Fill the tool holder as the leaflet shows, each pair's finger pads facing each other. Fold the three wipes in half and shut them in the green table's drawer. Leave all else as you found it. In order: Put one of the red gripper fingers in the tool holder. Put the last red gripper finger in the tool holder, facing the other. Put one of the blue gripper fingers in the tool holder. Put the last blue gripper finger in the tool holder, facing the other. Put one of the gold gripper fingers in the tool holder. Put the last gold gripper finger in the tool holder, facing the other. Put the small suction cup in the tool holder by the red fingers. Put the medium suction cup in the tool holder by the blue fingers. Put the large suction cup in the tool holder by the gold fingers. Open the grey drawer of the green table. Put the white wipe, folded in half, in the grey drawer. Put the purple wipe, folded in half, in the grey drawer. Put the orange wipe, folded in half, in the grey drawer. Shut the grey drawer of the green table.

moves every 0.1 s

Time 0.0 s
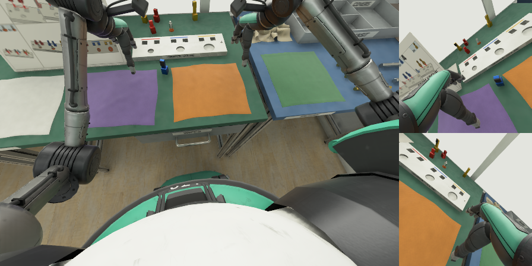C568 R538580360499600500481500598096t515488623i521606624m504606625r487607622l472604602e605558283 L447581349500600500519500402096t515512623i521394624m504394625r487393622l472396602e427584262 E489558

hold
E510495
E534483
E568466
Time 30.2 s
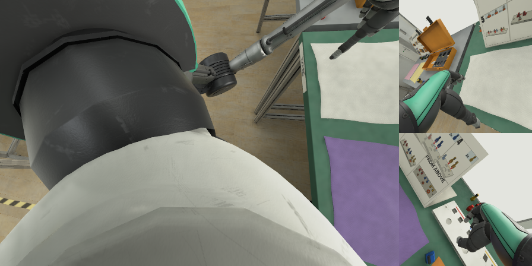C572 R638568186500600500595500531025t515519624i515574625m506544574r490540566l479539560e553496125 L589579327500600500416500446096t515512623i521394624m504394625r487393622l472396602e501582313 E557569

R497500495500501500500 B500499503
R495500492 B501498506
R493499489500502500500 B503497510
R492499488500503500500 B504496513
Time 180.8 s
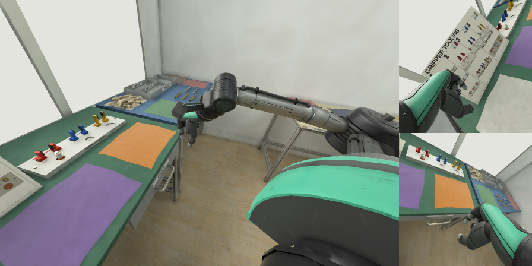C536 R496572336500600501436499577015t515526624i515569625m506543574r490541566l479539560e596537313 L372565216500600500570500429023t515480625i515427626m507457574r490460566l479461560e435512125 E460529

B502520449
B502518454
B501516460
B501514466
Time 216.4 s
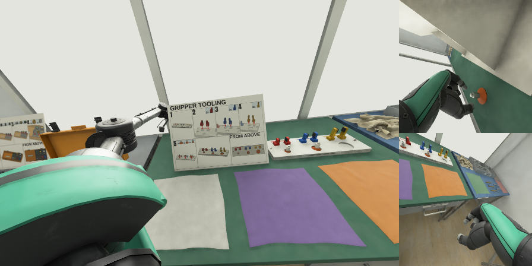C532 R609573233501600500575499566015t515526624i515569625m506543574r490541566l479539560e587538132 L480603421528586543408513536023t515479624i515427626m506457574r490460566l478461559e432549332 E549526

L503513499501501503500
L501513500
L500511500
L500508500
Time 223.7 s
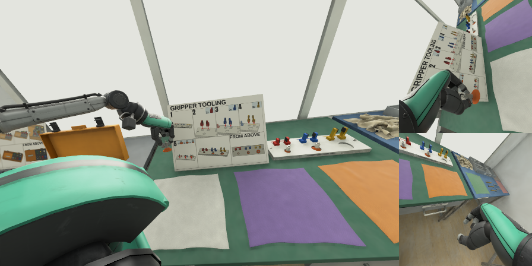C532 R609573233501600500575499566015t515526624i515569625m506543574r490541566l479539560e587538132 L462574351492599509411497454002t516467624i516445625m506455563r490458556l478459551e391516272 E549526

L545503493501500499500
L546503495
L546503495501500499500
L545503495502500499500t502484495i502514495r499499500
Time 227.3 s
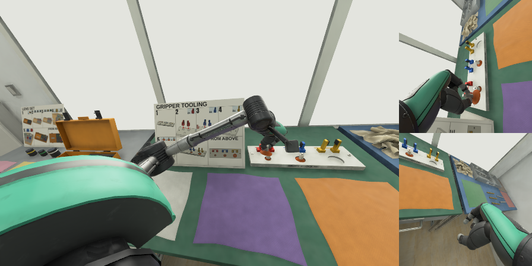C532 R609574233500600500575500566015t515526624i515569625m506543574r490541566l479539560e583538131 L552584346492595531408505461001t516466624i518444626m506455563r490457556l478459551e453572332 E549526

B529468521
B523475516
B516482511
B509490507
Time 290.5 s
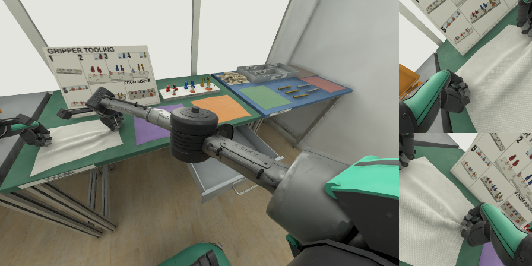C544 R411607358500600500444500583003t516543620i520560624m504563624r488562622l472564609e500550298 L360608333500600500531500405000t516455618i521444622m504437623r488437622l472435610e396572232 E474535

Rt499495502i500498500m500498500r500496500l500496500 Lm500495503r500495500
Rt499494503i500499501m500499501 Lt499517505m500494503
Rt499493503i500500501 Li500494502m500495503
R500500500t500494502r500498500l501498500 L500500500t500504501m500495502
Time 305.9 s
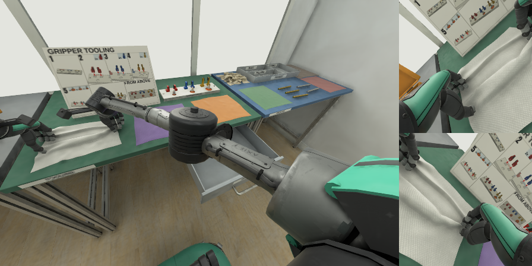C544 R411607358500600500444500583000t516541623i521555625m504556625r488550622l472552609e499550298 L361607334499600502531502405046t515485625i521426625m504424625r487425622l472422609e396573232 E474535

Lt499500500i500504500m500505500r500505500l501504500
Li500504500m500505500r500505500l500504500
Li500504500m500505500r500505500l500504500
Li500504500m500505500r500505500l500504500
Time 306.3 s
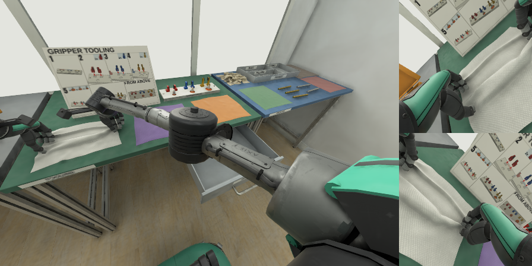C544 R411607358500600500444500583000t516541623i521555625m504556625r488550622l472552609e499550298 L361607334499600502531502405040t515485625i521431625m504431625r487432622l472427609e396573232 E474535

Li500504500m500505500r500505500l500505500
Li500504500m500505500r500505500l500505500
Li500504500m500505500r500505500l500505500
Li500505500m500505500r500505500l500506500
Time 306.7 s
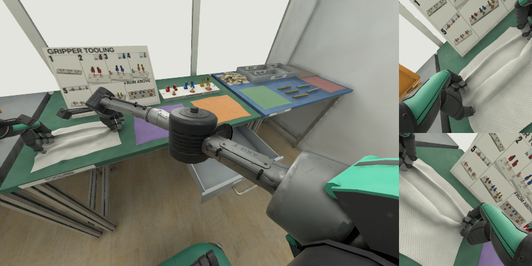C544 R411607358500600500444500583000t516541623i521555625m504556625r488550622l472552609e499550298 L361607334500600501531502405035t515486625i521435625m504436625r487438622l472433609e396573232 E474535

Lt500499500i500505500m500505500r500505500l500506500
Li500505500m500505500r500505500l500506500
Lt500499500i500506500m500506500r500505500l500506500
Li500507500m500506500r500505500l500506500
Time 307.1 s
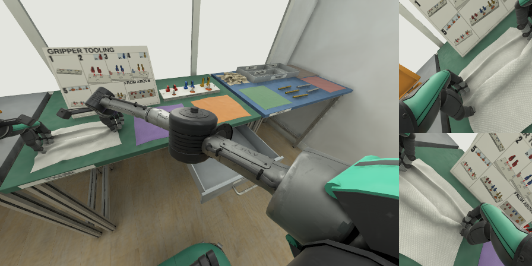C544 R411607358500600500444500583000t516541623i521555625m504556625r488550622l472552609e500550298 L361607334499600502531502405032t515486625i521438626m504440626r487444622l472440610e396573232 E474535

Lm500506499r500505500l500506500
Li500503499m500506500r500505500l501506500
Lm500506500r500505500l501506500
Lm500505500r500505500l501505500
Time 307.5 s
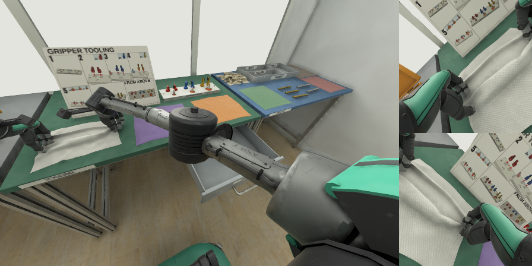C544 R411607358500600500444500583000t516541623i521555625m504556625r488550622l472552609e500550298 L361607334499600503531503405027t515485625i521439627m504448626r487450622l472448610e396573232 E474535

Lt500494499i500505498m500504499r500502500
Lt501481497i500510497m501504497l500501499
Lt502471494i499514495m501507496
Lt503469491i499515494m501509495
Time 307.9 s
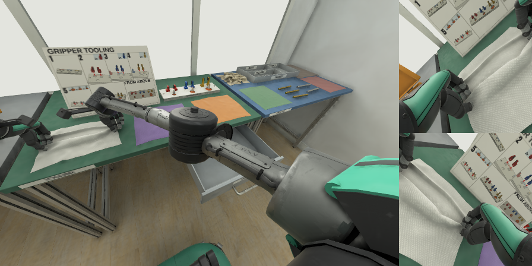C544 R411607358500600500444500583000t516541623i521555625m504556625r488550622l472552609e500550298 L361608334499600502531502405006t516471623i521449623m504451624r487452622l473451609e396573232 E474535

Li499511496m500508498r500501500
Lt502480493i499511496m500507498l500501500
Li499512496m501507498
Lt502478492i500513495
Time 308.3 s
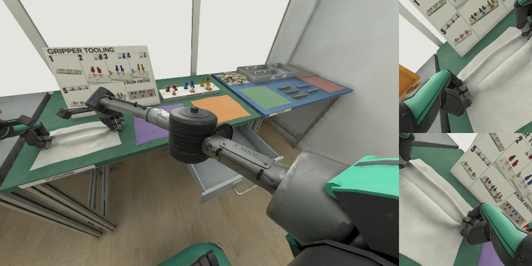C544 R411607358500600500444500583000t516541623i521555625m504556625r488550622l472552609e499550298 L361608334499600502531502405000t515466622i519452624m503455624r487453622l472451609e396573232 E474535

Lt503477492i500514495
Lt503476491m500506497
Li501515494
Lt502476490
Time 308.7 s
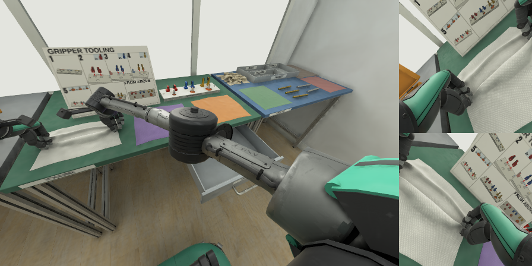C544 R411607358500600500444500583000t516541623i521555625m504556625r488550622l472552609e500550298 L361608334500600502531502405000t516466623i524453625m504455624r487453622l473452609e396573232 E474535

Lt502475490i496515493
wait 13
R500501501 L498502500
R500499501 L498500500
R500496501 L499497500
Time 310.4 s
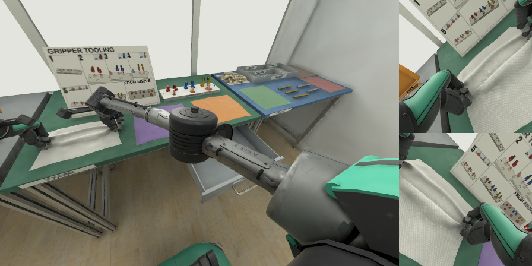C544 R411607358500600500444500583000t516541623i521556625m504556625r488550622l472552609e500550298 L361608334500600501531501405000t515466623i520452625m503455624r487453622l473452609e396573232 E474535

R500493500 L499493499
R500491500m500492496 L500490499
R501491500l500499500 L500489499
R501491500e503494505 L500490500
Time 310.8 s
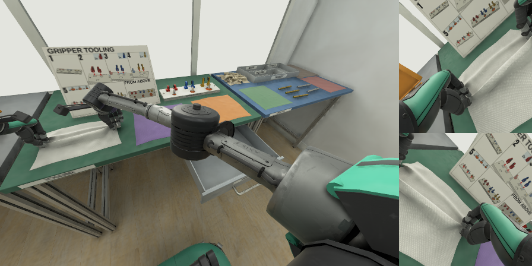C544 R411604358500600500444500583000t516541623i521556625m504556625r488550622l472552609e501548299 L361605333500600501531501405000t515466623i520452625m503455624r487453622l473452609e396572231 E474535

R501492500e503493505 L500491500
R500492500 L500491500
R501491500 L500491499
R501492500 L500491499
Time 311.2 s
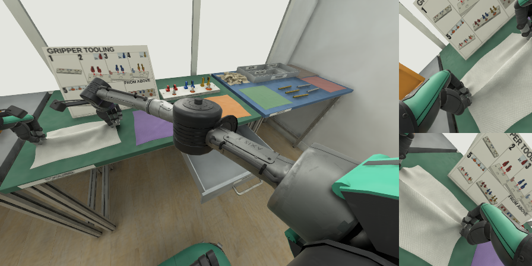C544 R411600358500600500444500583000t516541623i521556625m503556625r488550622l472551609e502546301 L361600333500600501531501405000t515466623i520452625m503455624r487453622l473452609e395570232 E474535

R501492501 L500491500
R500492500 L500490500
R500492500 L500491499
R500493500 L499493499
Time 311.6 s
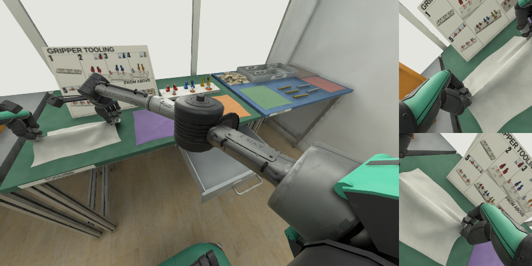C544 R411597358500600500444500583000t516541623i521556625m503556625r488550622l472551609e502545301 L361596333500600501531501405000t515466623i520452625m503455624r487453622l473452609e395569232 E474535

R501495500 L500495500
L500497500
R501499500
hold
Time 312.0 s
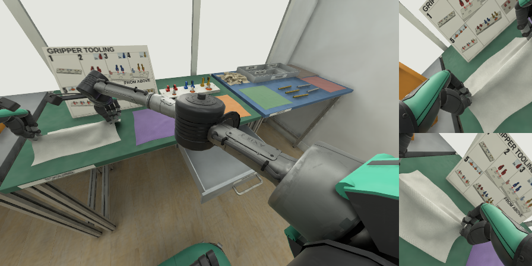C544 R411595358500600500444500583000t516541623i521556625m503556625r488550622l472551609e503544302 L361595333500600501531501405000t515466623i520452625m503455624r487453622l473452609e395569232 E474535

hold
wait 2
R501499499 L500500499
hold
L500499499
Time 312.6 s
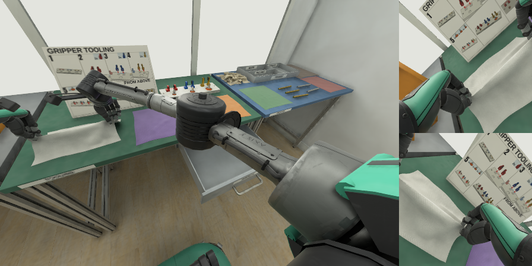C544 R412595358501600500444500583000t516541623i521556625m503556625r488550622l472551609e503544302 L361595333500600501531501405000t515466623i520452625m503455624r487453622l473452609e395569232 E474535

hold
hold
R501494500 L500495499
R501488500 L500489499
R502481499 L501481499499500500500
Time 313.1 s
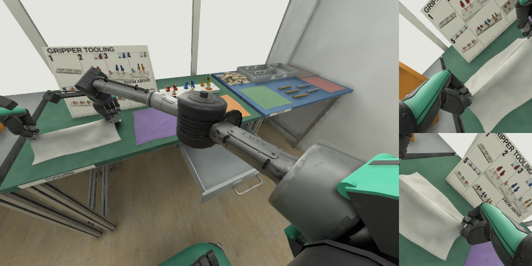C544 R412594358500600500444500583000t516541623i521556626m503556625r488550622l472551609e504543302 L361594333500600501531501405000t515466623i520452625m503455624r487453622l473452609e394568232 E474535

R502477498 L502476499
R502475499e505484504 L502475499
R503475499500501500500e505483505 L502475498
R505476498 L504476497
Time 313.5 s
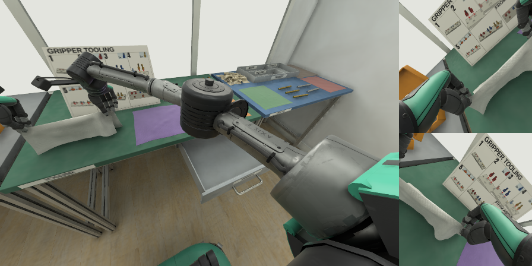C544 R413583357500600500444500583000t516541623i521556626m503556625r488550622l472551609e506537305 L362583332500600500531501405000t515466623i520452625m503455624r487453622l473452609e393564234 E474535

R508479495 L508477496
R513480494 L512480494499500499500
R516482493 L516482493
R517482492 L517483492
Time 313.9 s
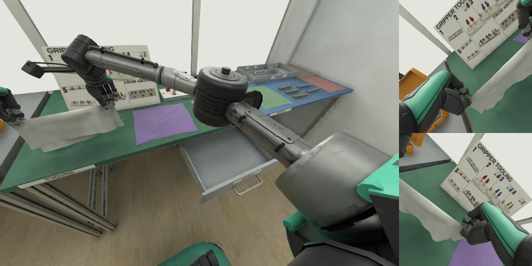C544 R417575355500600500444500583000t516541623i521556626m503556625r488550622l472551609e513534310 L366575330500600500531500405000t515466623i520452625m503455624r487453622l473452609e392563234 E474535

R518483492 L517484492
R520488494 L519488493500500500500
R522494495500499500500 L522493495501500501500
R524498496500500501500 L524498497
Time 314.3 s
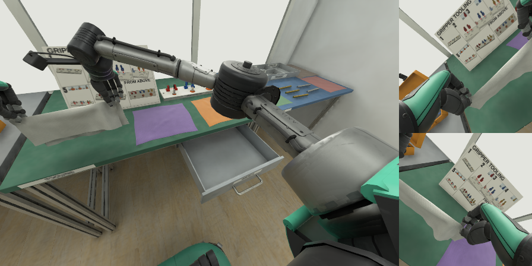C544 R426569352500600501444499583000t516541623i521556626m503556625r488550622l472551609e524533315 L375569327500600501531501405000t515466623i520452625m503455624r487453622l473452609e392564232 E474535

R525500497 L525499497e500504496
R525500497500500500500 L525500497501500500500
R525500496501500500500 L525500497
R525500496 L525500497501501500500
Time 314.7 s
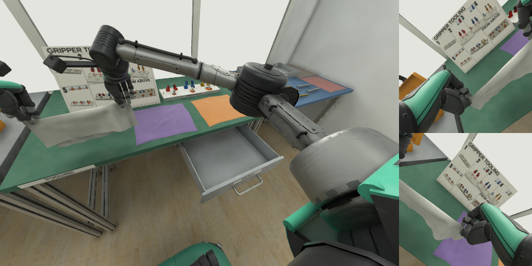C544 R435569351499600502444498583000t516541623i521556626m503556625r488550622l472551609e535534319 L384569326499600502531502405000t515466623i520452625m503455624r487453622l473452609e392566230 E474535

R525500497501500500500 L525499497
R526500497 L525500497501500500500
R526500497500500500500 L525500497
R525499497500500500500 L525500497501500501500
